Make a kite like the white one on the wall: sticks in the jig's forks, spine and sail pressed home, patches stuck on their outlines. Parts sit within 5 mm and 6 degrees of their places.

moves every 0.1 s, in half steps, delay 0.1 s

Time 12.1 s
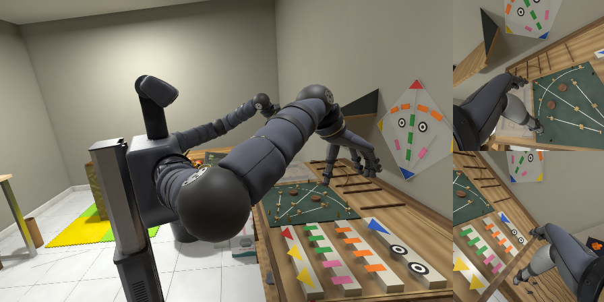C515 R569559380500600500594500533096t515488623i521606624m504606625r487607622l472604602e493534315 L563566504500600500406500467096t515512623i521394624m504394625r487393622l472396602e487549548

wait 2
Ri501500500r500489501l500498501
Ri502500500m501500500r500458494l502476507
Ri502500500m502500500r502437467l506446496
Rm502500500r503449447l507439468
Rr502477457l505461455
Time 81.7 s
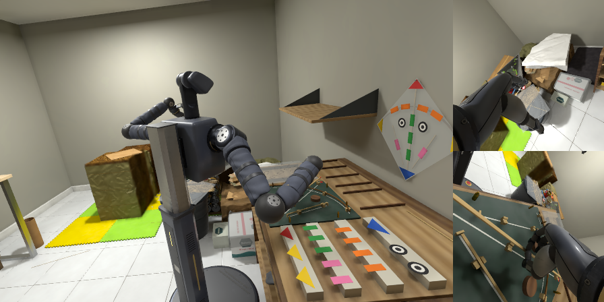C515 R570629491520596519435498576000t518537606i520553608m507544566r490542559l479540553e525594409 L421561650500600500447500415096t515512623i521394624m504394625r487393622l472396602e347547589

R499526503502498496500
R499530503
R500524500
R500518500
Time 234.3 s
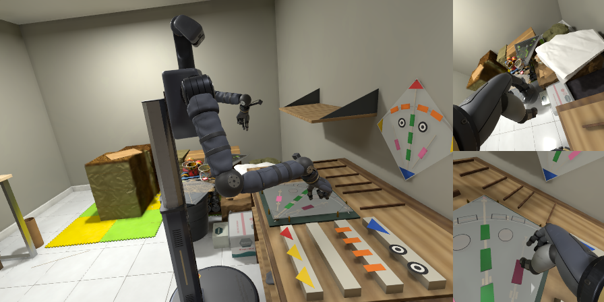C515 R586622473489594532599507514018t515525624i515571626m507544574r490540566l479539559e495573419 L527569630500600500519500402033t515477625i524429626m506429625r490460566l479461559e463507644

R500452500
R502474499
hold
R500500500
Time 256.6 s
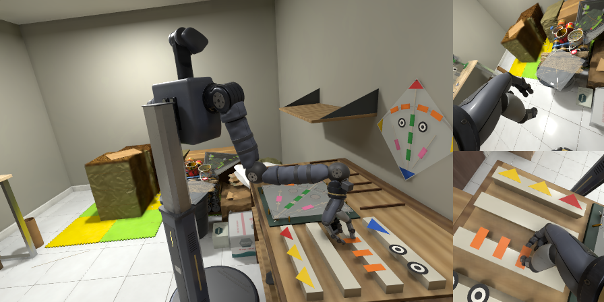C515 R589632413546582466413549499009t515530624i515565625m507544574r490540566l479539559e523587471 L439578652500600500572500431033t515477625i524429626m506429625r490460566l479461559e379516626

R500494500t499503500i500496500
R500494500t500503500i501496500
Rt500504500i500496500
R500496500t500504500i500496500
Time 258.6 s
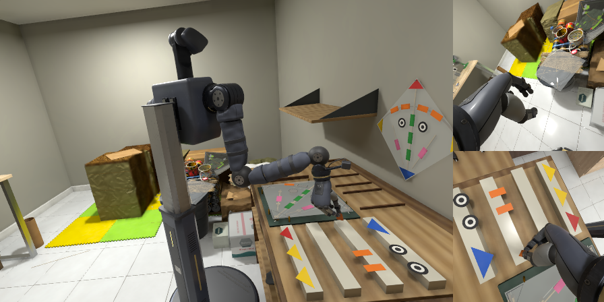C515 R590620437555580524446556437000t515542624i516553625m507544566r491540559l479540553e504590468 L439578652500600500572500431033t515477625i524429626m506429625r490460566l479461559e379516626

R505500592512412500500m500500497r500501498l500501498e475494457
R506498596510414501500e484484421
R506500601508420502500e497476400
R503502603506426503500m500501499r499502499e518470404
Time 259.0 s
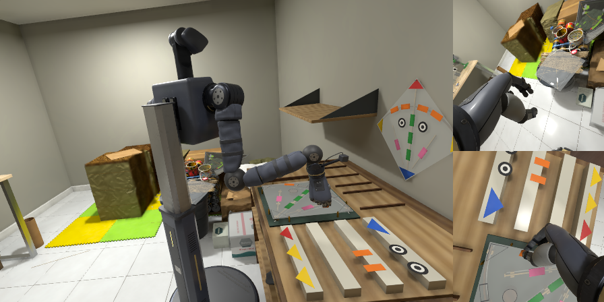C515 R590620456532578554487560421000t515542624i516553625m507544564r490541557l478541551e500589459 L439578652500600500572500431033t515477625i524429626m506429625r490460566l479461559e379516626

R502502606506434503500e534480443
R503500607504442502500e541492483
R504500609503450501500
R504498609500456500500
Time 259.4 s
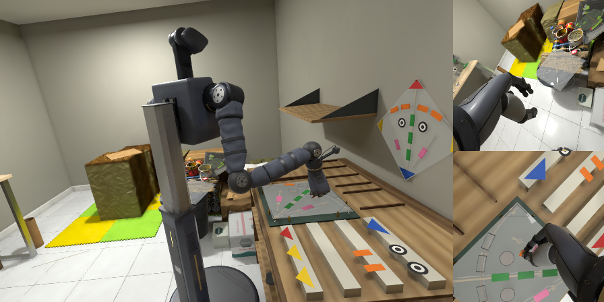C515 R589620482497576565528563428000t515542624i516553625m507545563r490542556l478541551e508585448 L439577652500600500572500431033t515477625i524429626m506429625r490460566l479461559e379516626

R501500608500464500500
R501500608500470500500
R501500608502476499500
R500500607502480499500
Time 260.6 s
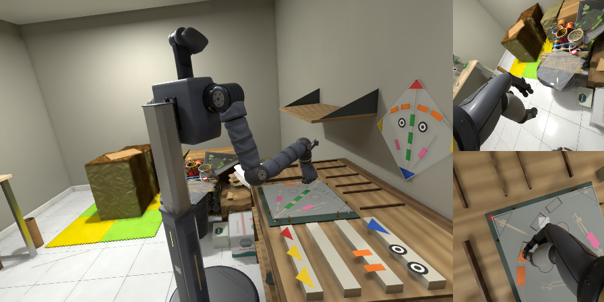C515 R590627523476578558555560442000t515542624i516553625m507545563r490542556l478541551e521587465 L439577652500600500572500431033t515477625i524429626m506429625r490460566l479461559e379516626

hold
hold
R505504497494498490500t500506498i501493498
R507510496486498480500t500504498i501495498m500500501r500500501l500500501
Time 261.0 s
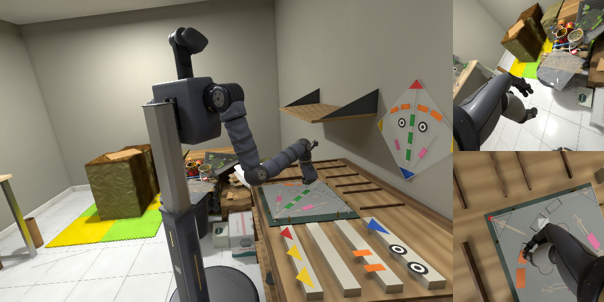C515 R590628523477579557555559441000t515542624i516553625m507545563r490542556l478541551e521587464 L439578652500600500572500431033t515477625i524429626m506429625r490460566l479461559e379516626

R503510498482498473500t500503499i501496499m500499503r500500502l500500502e489500486
R497506502480500470500t500503499m500499504r500499503l501499503
R493502504479500468500t500502499i500498499m500499504r500499503l501499503
R491502505478500467500i500498499m500500503r500499503
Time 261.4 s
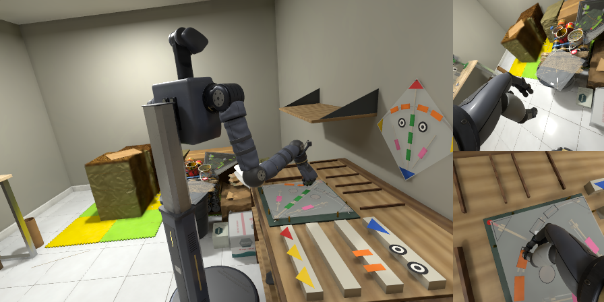C515 R591630522491588547565541436000t515541624i517553625m507544565r490542558l478541553e519587462 L439578652500600500572500431033t515477625i524429626m506429625r490460566l479461559e379516626

R491502505476500463500t500502500m500500503r500499503l500499502
R490504506472500461500i500498500m500500503l500499502
R488506507471500459500t500502500r500500502e482504506
R490508506474500460500l501500501e487504505
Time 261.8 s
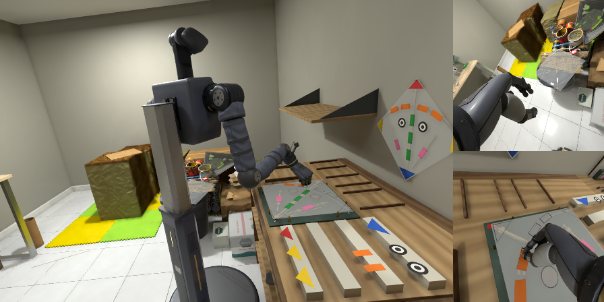C515 R590631523515594530572511431000t515541624i516553626m507544569r490541562l478540556e514588463 L439578652500600500572500431033t515477625i524429626m506429625r490460566l479461559e379516626

R493508504483500475500t500501499i500498499m500500501r500500501l501500501
R497508502492500491500r500500501
Rm500500501l500500501
R502506499
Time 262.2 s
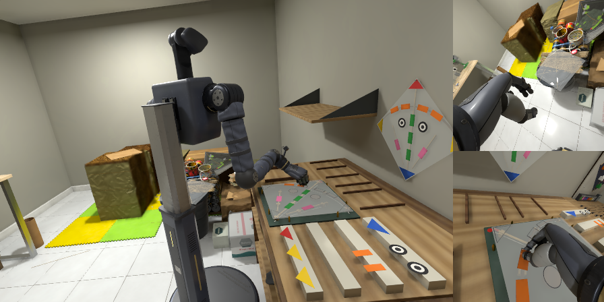C515 R590631524534592518572487432000t515540624i516553625m507544571r490541563l479539557e512589464 L439578652500600500572500431033t515477625i524429626m506429625r490460566l479461559e379516626

hold
hold
R503504498t500501500i500499500
R504504495t500499500i500499500
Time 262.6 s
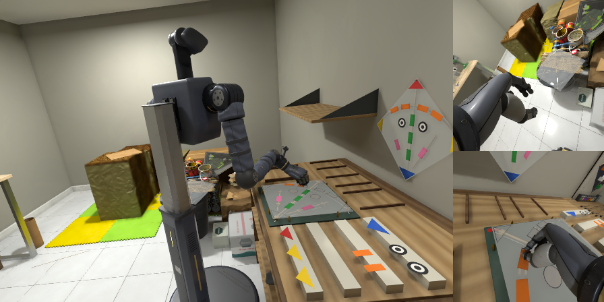C515 R590631524534592518572487432000t515540624i516553625m507544571r490541563l478540558e512589464 L439578652500600500572500431033t515477625i524429626m506429625r490460566l479461559e379516626

R508504493t500498500i500501500
R508504490t500497500i500503500
R510504489t500496500i500505500
R511504487t500491500i499510499m500500501r500500501
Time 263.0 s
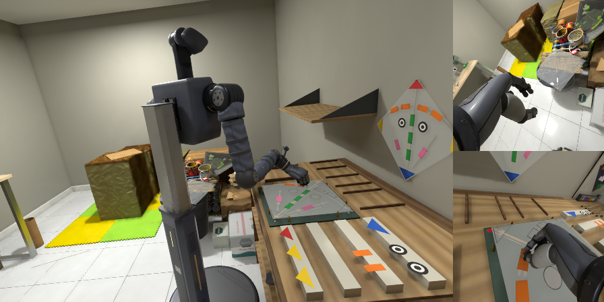C515 R590631523534592518572487432000t515539624i516554626m507544571r490541563l478540558e512589463 L439578652500600500572500431033t515477625i524429626m506429625r490460566l479461559e379516626

R512504486t500484500i498517499m500500502r500500502l500500501
R511504487t500484501
R507504491t499486500i499507500l500500501
Rt499488501i500500501m499500501l501500501
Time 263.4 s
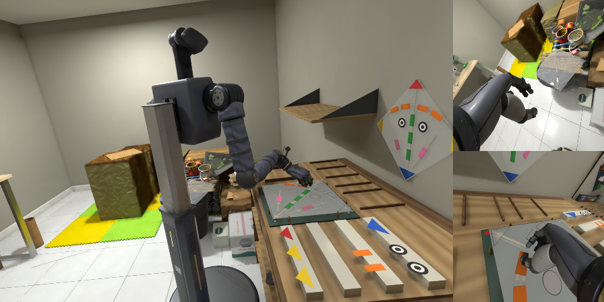C515 R592631521534592518572487432013t516528623i515568624m507544573r490541565l478539558e513589462 L439578652500600500572500431033t515477625i524429626m506429625r490460566l479461559e379516626

Rt498490501r500499501
hold
hold
R498500501t498494501
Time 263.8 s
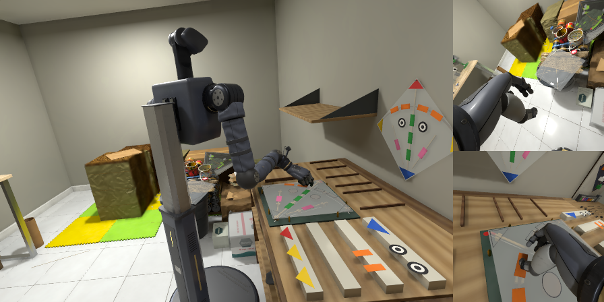C515 R592631521534592518572487431019t516522624i515569625m506544574r490540566l479539559e513588462 L439578652500600500572500431033t515477625i524429626m506429625r490460566l479461559e379516626

R495494503t498495501
R486494511t498498501
R477496516t499503501
R479504512t501507500
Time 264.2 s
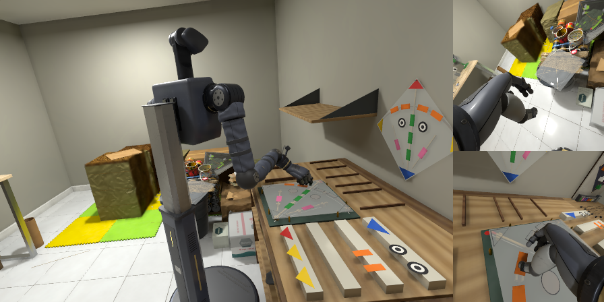C515 R591630522533593518572487432024t514517625i515569625m506544574r490540566l479539559e512589463 L439578652500600500572500431033t515477625i524429626m506429625r490460566l479461559e379516626

R491510505t501507500
Rt501505499
Rt500503499
R507500496t500503499
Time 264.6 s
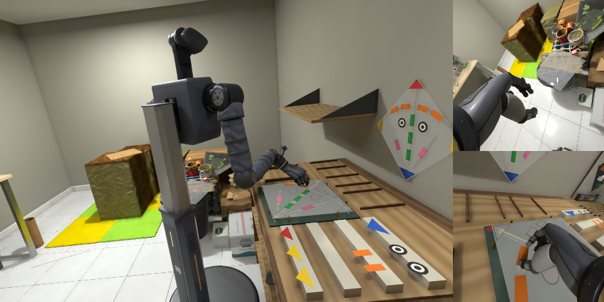C515 R588631524533592518572487432017t515524625i515569625m506544574r490540566l479539559e510589464 L439578652500600500572500431033t515477625i524429626m506429625r490460566l479461559e379516626

R514494492
R530492480e520494486
R541496471t500500501e526492480
R532504476t500499500
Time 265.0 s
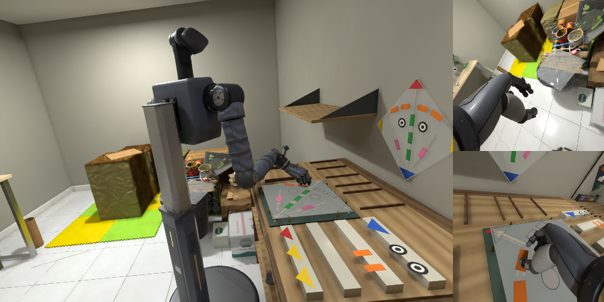C515 R591630522533593518572487432015t515526624i515569625m506544574r490540566l479539559e512589463 L439578652500600500572500431033t515477625i524429626m506429625r490460566l479461559e379516626

R514510489
R503508498
hold
hold
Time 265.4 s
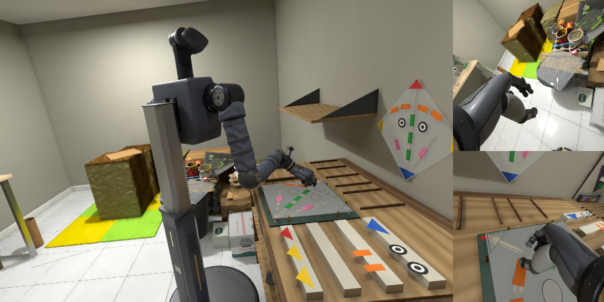C515 R595631519533593518572488432016t515525624i515569625m506544574r490540566l479539559e515588461 L439577652500600500572500431033t515477625i524429626m506429625r490460566l479461559e379516626

Rt499499501
R501500497
R499482491503504501500
R499466479506512503500
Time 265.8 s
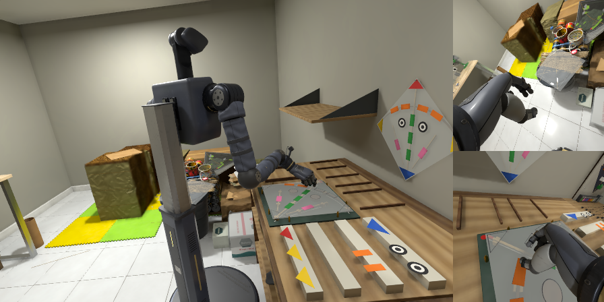C515 R595631519533593518572488432016t516526624i515569625m506544574r490540566l479539559e515588461 L439578652500600500572500431033t515477625i524429626m506429625r490460566l479461559e379516626

R498468445518530510500
R495484408529550518500
R492494388534560519500e463498480
R491498382536562518500e474494467
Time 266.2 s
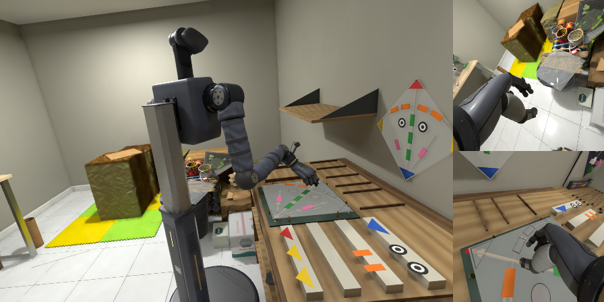C515 R595625508531592523556502417017t515525625i515569625m506544574r490540566l479539559e510588459 L439578652500600500572500431033t515477625i524429626m506429625r490460566l479461559e379516626

R493500381534562515500e478490462
R494500383532564511500e476492470
R491500387529564506500e476490468
R490500388527564503500e475490469
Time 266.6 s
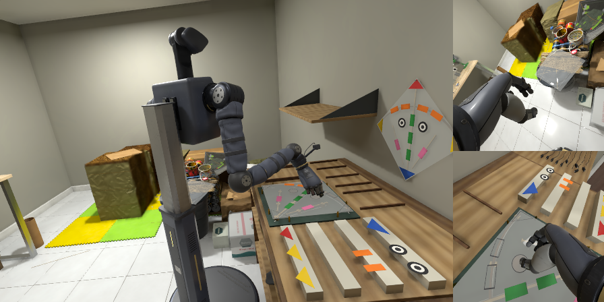C515 R593625483534588532512530405017t515525625i515569625m506544574r490540566l479539559e504586452 L439577652500600500572500431033t515477625i524429626m506429625r490460566l479461559e379516626

R490500388522564498500e480486466
R490500388518564499500e482490478
R491498387511564498500e489498497
R491500389506564499500e496504509
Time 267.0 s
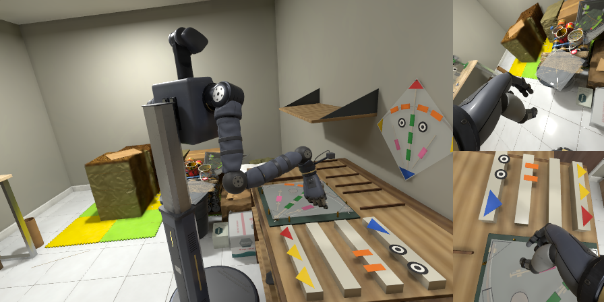C515 R591624456550583526464547419017t515525625i515569625m506544574r490540566l479539559e499584446 L439577652500600500572500431033t515477625i524429626m506429625r490460566l479461559e379516626

R493500393503564501500e507506512
R493498393500564500500e519506512
R494498392500564500500e529508518
R494498392500564500500e538506517
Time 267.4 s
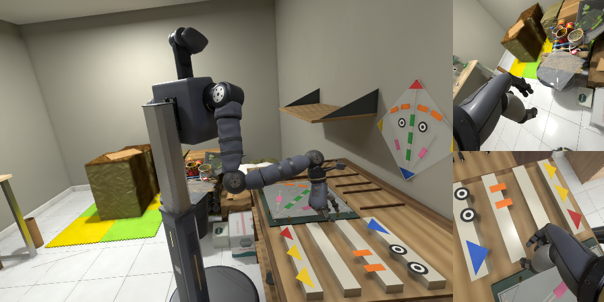C515 R589624431557582502432549446017t515525625i515569625m506544574r490540566l479539559e502585448 L439578652500600500572500431033t515477625i524429626m506429625r490460566l479461559e379516626

R494498392498564501500e552504521
R497498393498564501500e569504534
R496506403498560501500e579502544
R497516416498552501500e580498541
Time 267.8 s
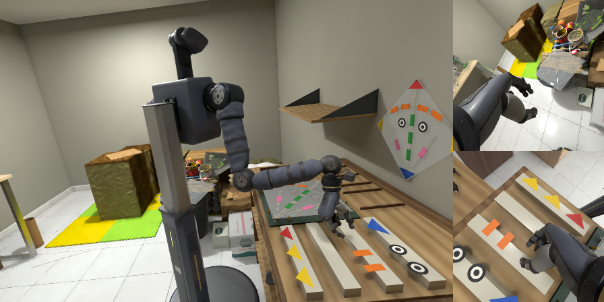C515 R588624407552582476414549483017t515525625i515569625m506544574r490540566l479539559e516586455 L439577652500600500572500431033t515477625i524429626m506429625r490460566l479461559e379516626

R498530450498532501500e558498535
R501538481e532500530
R508530498e517498520
R514516501
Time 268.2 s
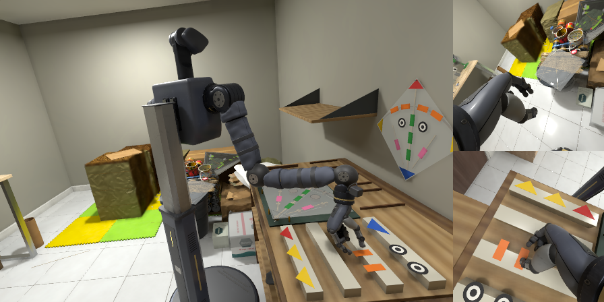C515 R588631398545582466412548500017t515525625i515569625m506544574r490540566l479539559e525586461 L439577652500600500572500431033t515477625i524429626m506429625r490460566l479461559e379516626

R512506500
hold
hold
hold
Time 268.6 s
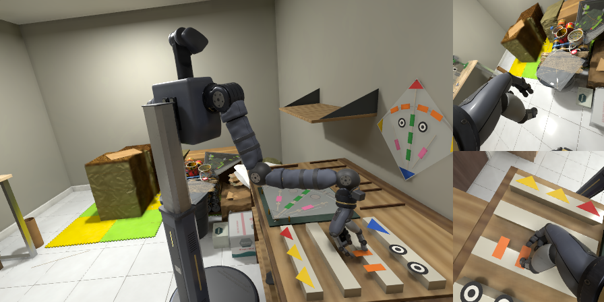C515 R589632398546582466412548500017t515525625i515569625m506544574r490540566l479539559e526585461 L439578652500600500572500431033t515477625i524429626m506429625r490460566l479461559e379516626

hold
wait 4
Rt500507500i500495500
hold
R500498500t500506500i500494500
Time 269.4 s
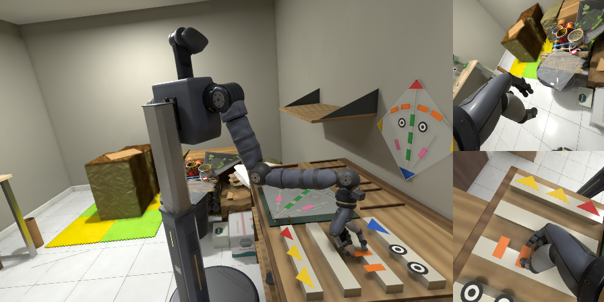C515 R589632398546582466413548499015t515526625i515568626m506544574r490540566l479539559e526585461 L439578652500600500572500431033t515477625i524429626m506429625r490460566l479461559e379516626

R500496500t500506500i500494500e506500510
R501494497t500506500i500494500e512500516
R500494500t500506500i500494500e511500514
R500494500t500506500i501494500e505500509
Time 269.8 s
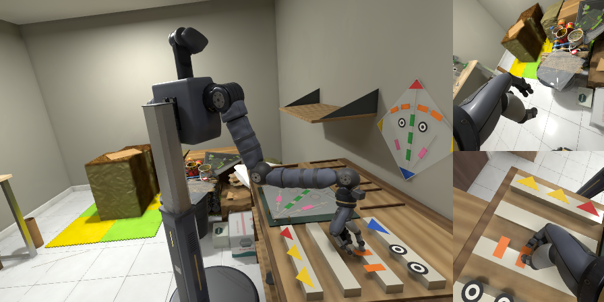C515 R589631398546582466413549499003t515534625i515561626m506544574r490540566l479539559e527585462 L439578652500600500572500431033t515477625i524429626m506429625r490460566l479461559e379516626

R500494500t500506500i501494500
Rt500505499i501494499
R500496500t500505499
Rt501509497i501492497m500500498r500501498l500500498
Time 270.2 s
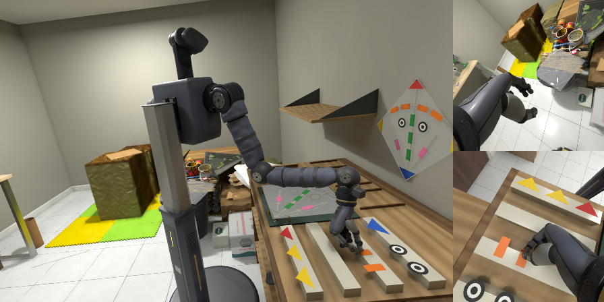C515 R590630398546582466413548499000t515541625i516554626m506544574r490540566l479539559e528585463 L439578652500600500572500431033t515477625i524429626m506429625r490460566l479461559e379516626

R500498500t501510497i501491497m501500497r500500497
Rr500500497l501500497
R500498500m500500497r500500497
R502492499m500500497r500500497l501500498
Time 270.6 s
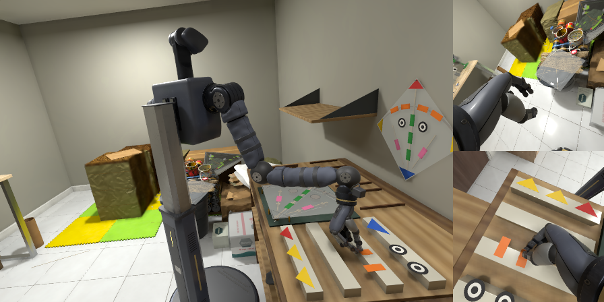C515 R590630398546582466413548499000t515542625i516553626m507544571r490540564l479539557e528585463 L439578652500600500572500431033t515477625i524429626m506429625r490460566l479461559e379516626

R504482500m500500497r500500497l500500498
R507470500m500500497r500500497l500500498e502496487
R508462505500496500500m500500497l500500498e498498485
R508462530502484499500m500500497r500501497l500501498e485506502
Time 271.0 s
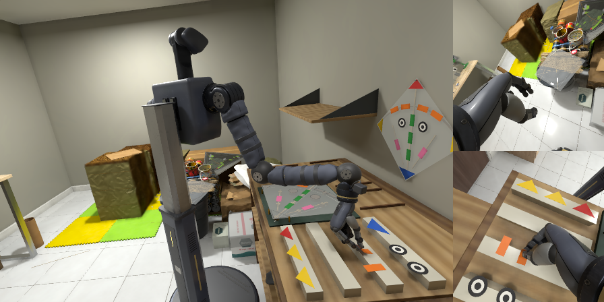C515 R591625398546582466413548499000t515542625i516553626m506544567r490540560l479540554e528585461 L439578652500600500572500431033t515477625i524429626m506429625r490460566l479461559e379516626

R509470559503468498500
R510484584504454495500m500500497l500501498
R509494599504444495500
R510500603505442497500m500501498r499501499l500501499
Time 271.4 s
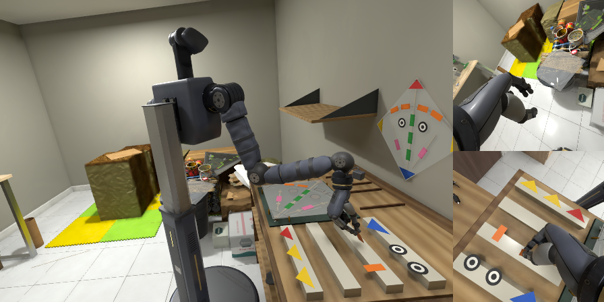C515 R593620412555582481417551478000t515542625i516553626m506544564r490541557l479541552e520588467 L439578652500600500572500431033t515477625i524429626m506429625r490460566l479461559e379516626

R511500602505442497500e451510519
R513500601505442497500e454508513
R512502604506440499500i502491497r500502499e462506511
R514502603506440499500e470504508
